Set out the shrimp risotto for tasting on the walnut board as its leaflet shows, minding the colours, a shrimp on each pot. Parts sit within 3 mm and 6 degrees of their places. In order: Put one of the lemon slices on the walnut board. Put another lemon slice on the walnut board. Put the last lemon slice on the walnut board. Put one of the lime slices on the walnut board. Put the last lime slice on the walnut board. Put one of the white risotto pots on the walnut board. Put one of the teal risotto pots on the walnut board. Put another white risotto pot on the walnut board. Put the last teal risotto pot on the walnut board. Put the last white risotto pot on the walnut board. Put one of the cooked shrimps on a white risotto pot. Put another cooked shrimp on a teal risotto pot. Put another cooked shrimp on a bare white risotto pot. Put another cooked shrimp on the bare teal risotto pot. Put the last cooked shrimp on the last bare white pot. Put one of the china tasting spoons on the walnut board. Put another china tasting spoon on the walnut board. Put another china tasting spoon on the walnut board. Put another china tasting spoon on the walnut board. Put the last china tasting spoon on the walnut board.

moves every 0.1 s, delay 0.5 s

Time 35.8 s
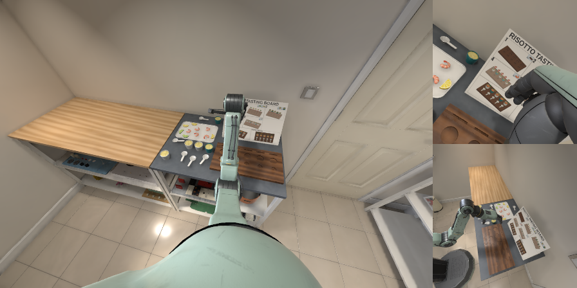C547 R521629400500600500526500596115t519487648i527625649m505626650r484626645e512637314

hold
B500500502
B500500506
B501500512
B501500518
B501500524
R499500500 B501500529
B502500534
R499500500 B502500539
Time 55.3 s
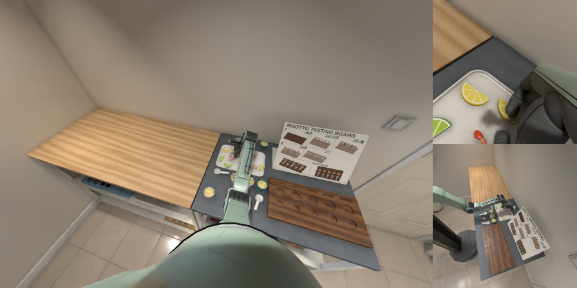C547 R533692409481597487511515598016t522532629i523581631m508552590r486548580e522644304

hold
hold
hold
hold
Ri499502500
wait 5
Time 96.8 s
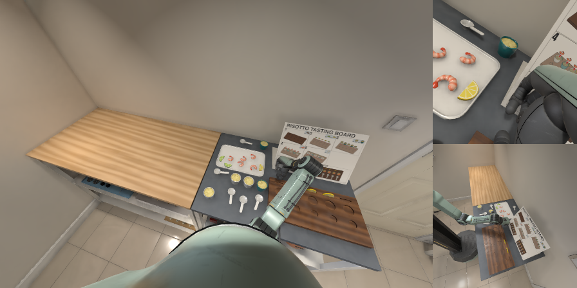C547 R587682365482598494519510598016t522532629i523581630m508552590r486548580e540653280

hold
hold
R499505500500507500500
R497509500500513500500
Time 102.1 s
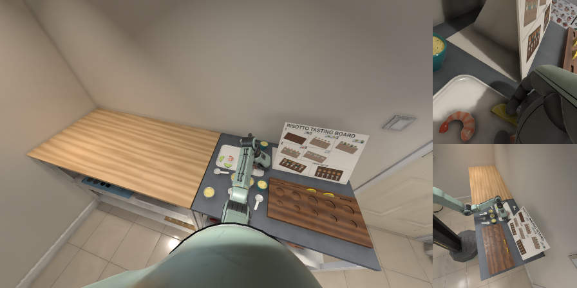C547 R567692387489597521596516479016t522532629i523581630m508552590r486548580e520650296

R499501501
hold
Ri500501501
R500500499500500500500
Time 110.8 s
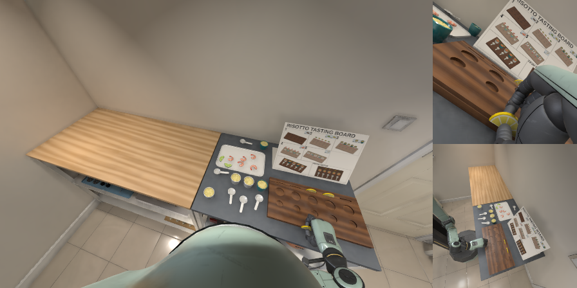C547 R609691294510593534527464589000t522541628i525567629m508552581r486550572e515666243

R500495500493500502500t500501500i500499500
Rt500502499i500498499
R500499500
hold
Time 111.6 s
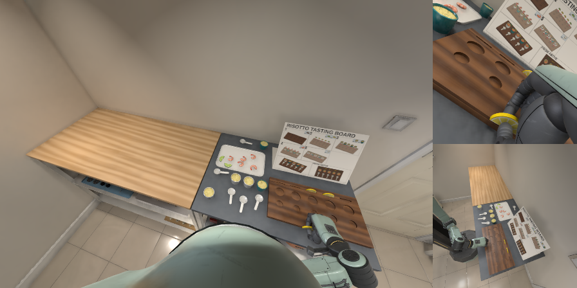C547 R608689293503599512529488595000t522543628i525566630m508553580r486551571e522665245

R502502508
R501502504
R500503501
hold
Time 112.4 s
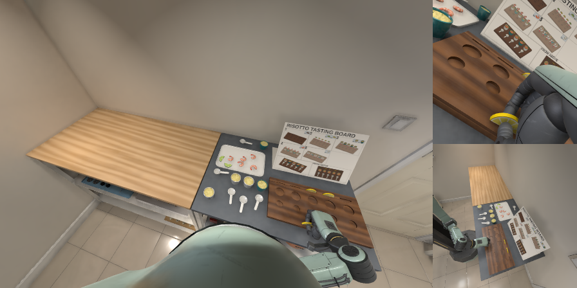C547 R609690297501599514529486595000t522544628i525565630m508553581r486551571e524665246

hold
Rt500499500i500501500
Rt500499500i500501500
Rt500498500i500502500
hold
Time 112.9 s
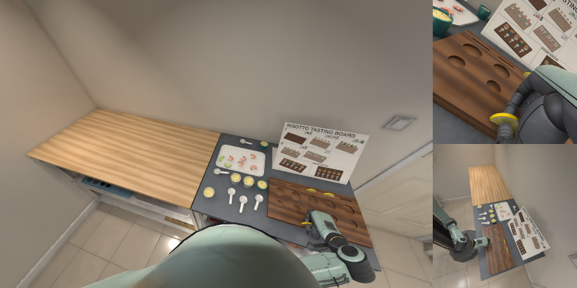C547 R609690297501599514530486595000t522544628i525566630m508553581r486551571e524665246

Rt500499500i499503500m500499503r500499503
Rt500501500i499503500m500499506r500498506
Rm500500503r500499506
R501497500m500500503r500499505
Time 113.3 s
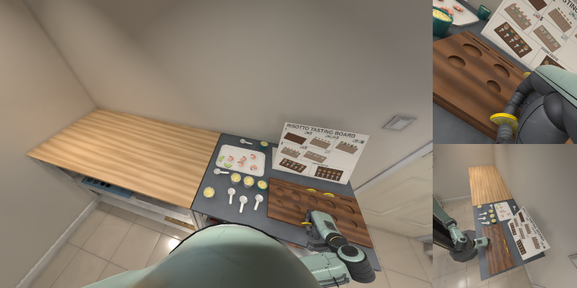C547 R609690297501599514530486595000t522542628i525567630m508553581r486551571e524665246

R502493499m500500503
R502493499
Rm500500503r500500501
hold
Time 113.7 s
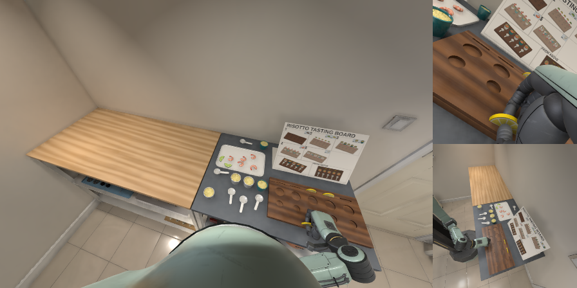C547 R609690297501599514530486595001t522541628i524571630m508552585r486549576e524665246

hold
Rt500502500i500498500
Rt500504500i500496500
Ri500496500
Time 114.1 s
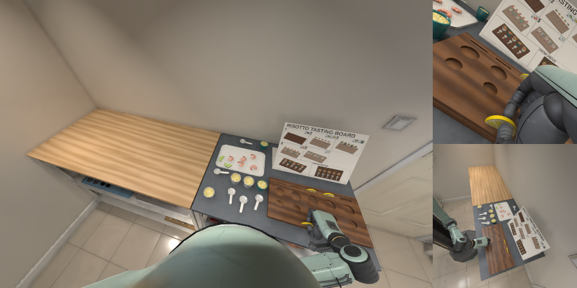C547 R610688297501599514530486594001t522542628i524571630m508552588r486548579e525665246

Rt500504500i500495500
Rt500499500i500499500
Rt501501499i501498499m500500499r500500499
Rt501503498i501497498m500500496r500500496
Rt501505497i501496497
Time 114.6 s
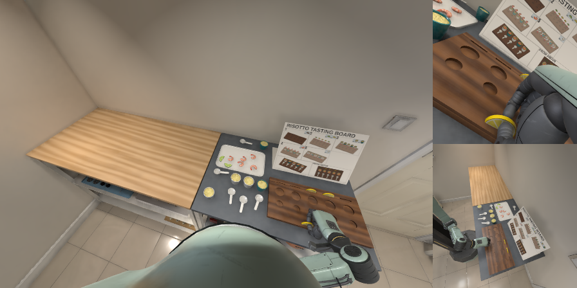C547 R610688297501599514530486595000t522545628i524569630m508552590r486548580e525665246

R500498501m500500496r500500496
R500491504t501505498i501496498m500500496r500500497
R501486512500501500500m500500496r500500497
R502490528499502500500m500500496r500501497
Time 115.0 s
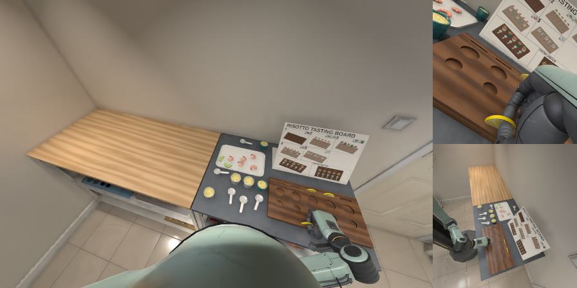C547 R610688297501599514530486595000t522545628i525567630m508552589r486548579e525665246

R503496542499503500500m500500496r500501497
R504499548500503500500
R504500549500504500500m500500496r500501497
R504500550500504500500
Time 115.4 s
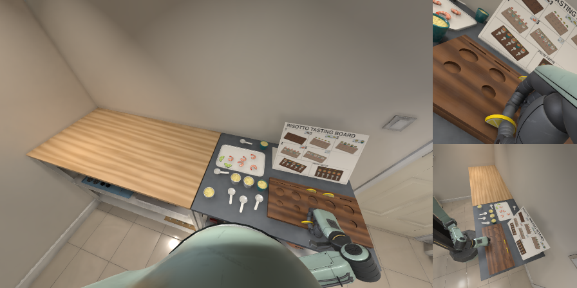C547 R610685299501599514530486594000t522546628i525566630m508552583r486549574e526664246

R503500550500504499500
R504500548500503499500i500495498m500502499r500501498
R503502542500503500500
R502505530
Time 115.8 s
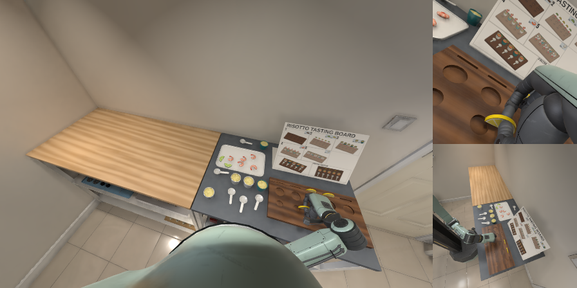C547 R612684317501599513534488593000t523546628i526567630m508552579r486550571e530663251

R502506518501502499500
R501503507
hold
hold
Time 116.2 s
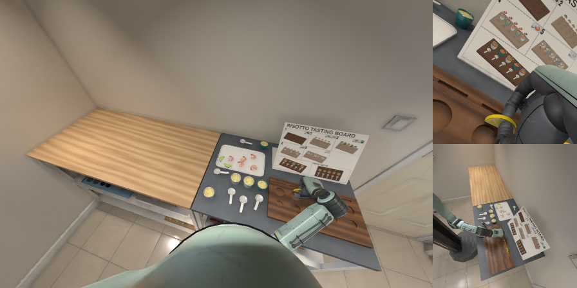C547 R613684338501599511539489591000t522546628i525566630m508553576r486551568e535660260

hold
R500503500498500495500
R499506500497500491500
R498506500498501494500
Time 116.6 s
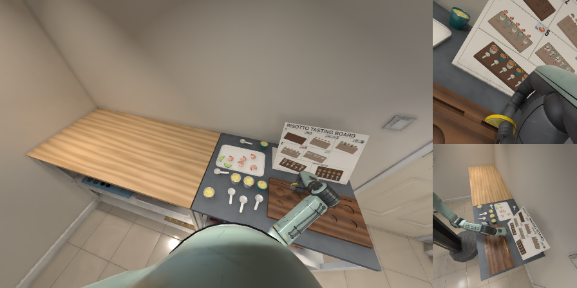C547 R614686345502599511541489590000t522546628i525566630m508554576r486551567e537659264

R499504500
R500503500
R501503500
R500503500
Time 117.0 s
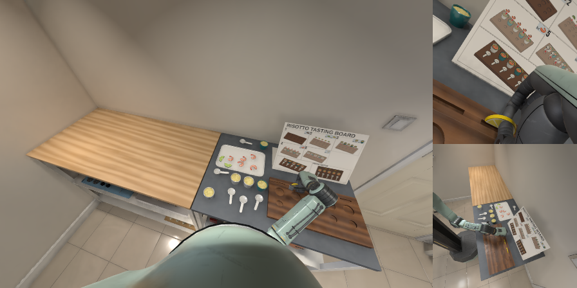C547 R614687345507599510540488591000t522546628i525566630m508554576r486551567e535660264

R499503500
hold
R500501500499500500500
hold
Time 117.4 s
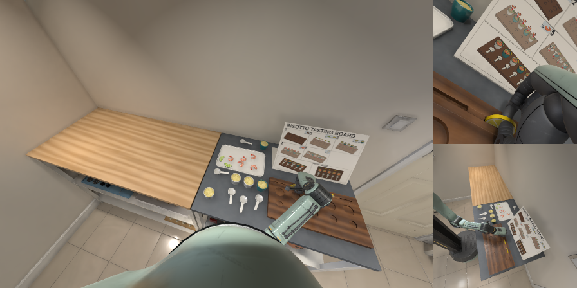C547 R614689345510599509541488590000t522546628i525566630m508554576r486551567e533661263

hold
Rt501504499i501497499
Rt500501500i500499500
Rt500499500i500501500
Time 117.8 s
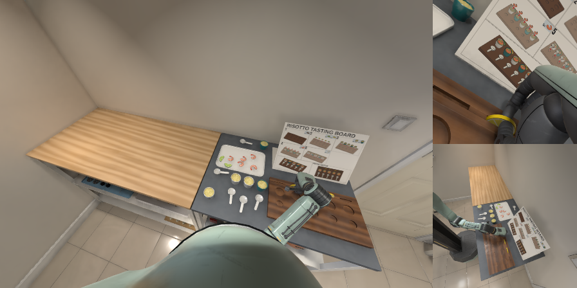C547 R614689345510599509541488590000t522546628i525566630m508554576r486551567e533661263

hold
Rt500499499i500501499
Rt500499500i500501500
Rt500497500i499503500
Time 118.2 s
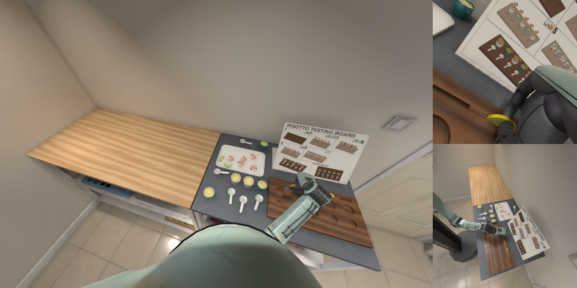C547 R614690345510599508541489591000t522546628i525566630m508554576r486551567e533661263

Rt500496500i499504500
Rm500499502r500499502
Rt500498500i500502500m500499506r500499506
Ri500501500m500498509r500499507
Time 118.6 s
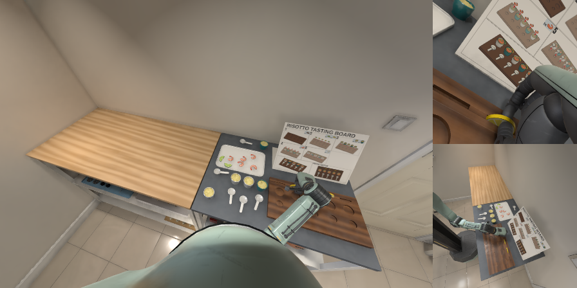C547 R614690345510599508541489591000t522544628i525568630m508554576r486551567e533661263

Rt500499501m500499509r500499507
Rm499500507r500499506
Rr500499505
Rm500500502
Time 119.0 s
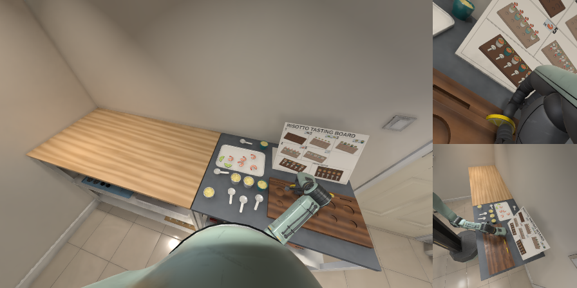C547 R614690345510599508541489591003t522541628i524572630m508554577r486551568e533661263

R499498500t500498500i499502500m500500501
R496490503t500495500i499505500m500500501
R490482509500501501500t500492501i499508500
R479484520499502503500
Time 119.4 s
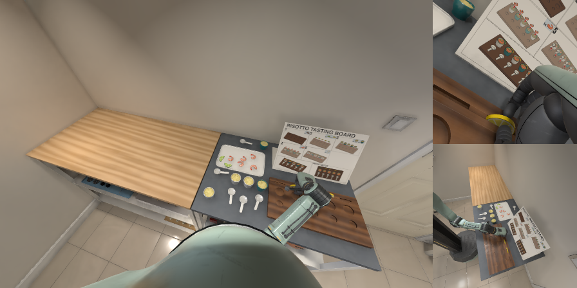C547 R614690345510599508541489591004t522540629i524573630m508552588r486549577e533661263

R468493529498503504500t500496500
R462498531498504504500
R460499530498504504500t500500499
R459499527498503505500
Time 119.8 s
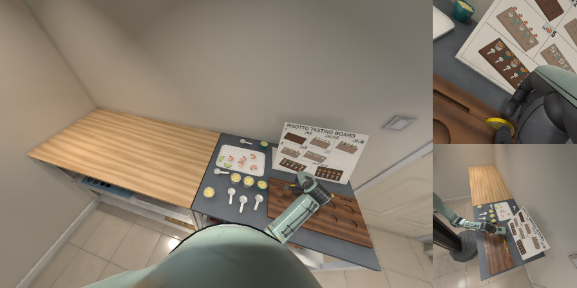C547 R613687346510599508541489590009t522536629i524576630m508552589r486549579e533661263

R458499525499504505500
R457500523499504505500
R456500522499504505500
R456499520499504505500
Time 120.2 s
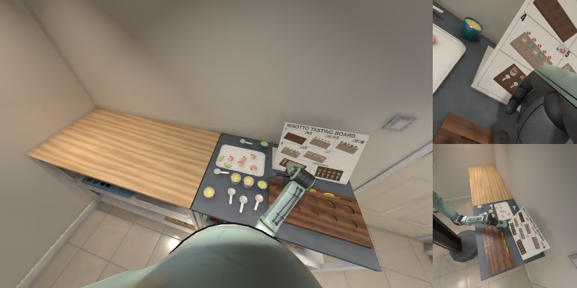C547 R598684358505600505546493588016t522531629i523581630m508552589r486549579e530660268

R454500517498504505500
R454500514499504505500
R453499512499504505500
R452499510499504505500
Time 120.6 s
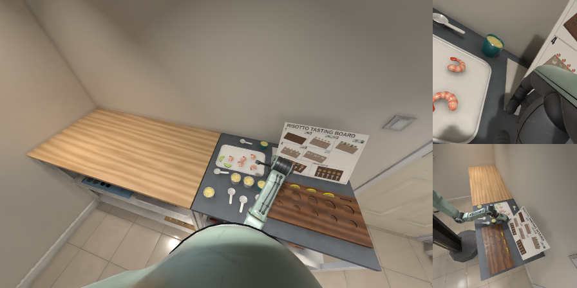C547 R579684369498600502552499585016t522532629i523581630m508552589r486549579e525660272

R452500509499504505500
R452501508499504505500
R452500508499504505500
R452500505499504505500
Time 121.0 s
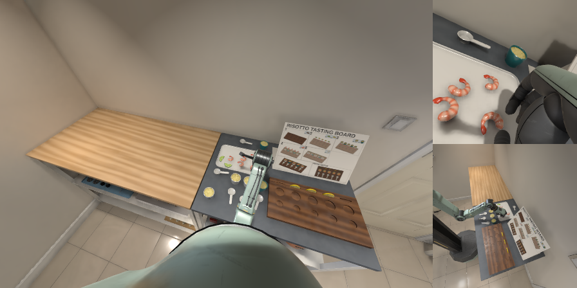C547 R560683375492600501557504582016t522532629i523581630m508552589r486549579e519660275

R454500503499504505500
R463502501499503504500
R474504499500502503500
R487504499500501502500
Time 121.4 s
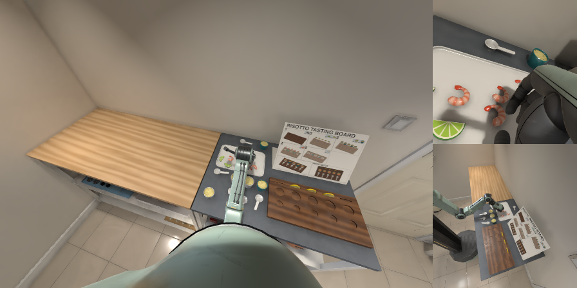C547 R536683380484599500563510577016t522532629i523581630m508552589r486549579e513660277

hold
R500500500
hold
R500501500500501501500
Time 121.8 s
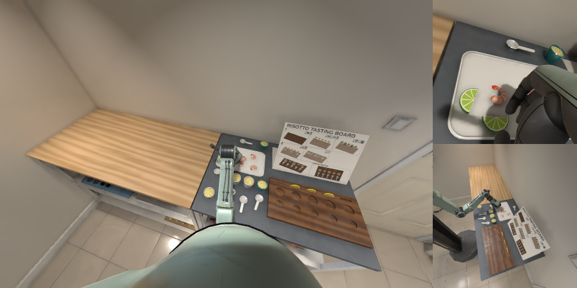C547 R518684381478598500566514573016t522532629i523581630m508552589r486549579e508661278

R500506499500507500500
R499510499500512500500
R498512499500513500500
R498513499500511500500
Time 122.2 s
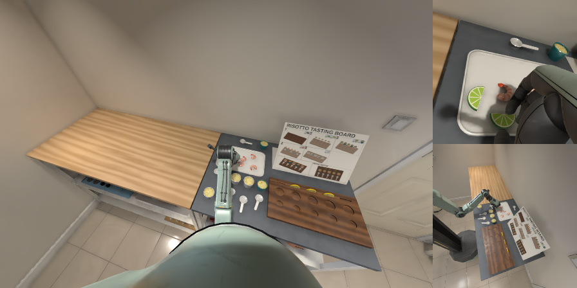C547 R515685381477597500567515573016t522532629i523581630m508552589r486549579e506661277

R499512500500507500500
R500510500
R503506501
R506501503
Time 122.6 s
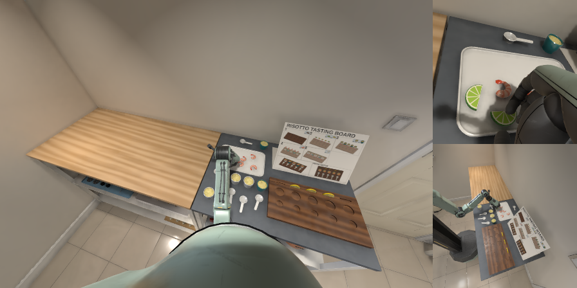C547 R515688381477597503575516564016t522532629i523581630m508552589r486549579e506661276

R509501504
R511501503
R513501502
R513501502i499502501
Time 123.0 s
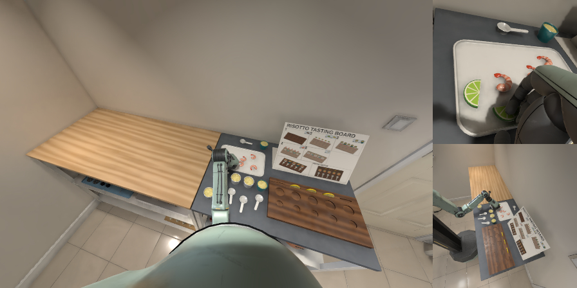C547 R515693381477597505580516557015t522532629i523580630m508552589r486549579e505661275

R512501502i499502502
R512501502
R510501502
R508501502
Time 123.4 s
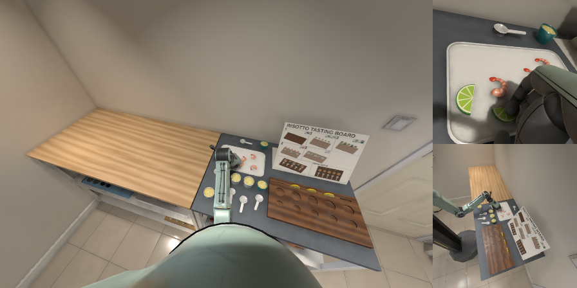C547 R519693382477597505580516558015t522532629i523580630m508552589r486549579e506661276

R505501501
Ri499503501
hold
hold
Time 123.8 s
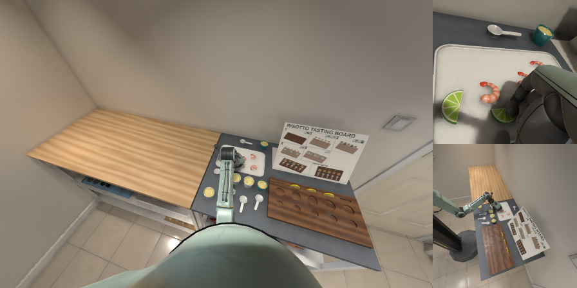C547 R524692383477597505580516558015t522532629i523580630m508552589r486549579e508661278

R502493500501494499500
R505486501502488497500i499501501
R508488502504481496500i500499500
R510495502505475496500i500498499
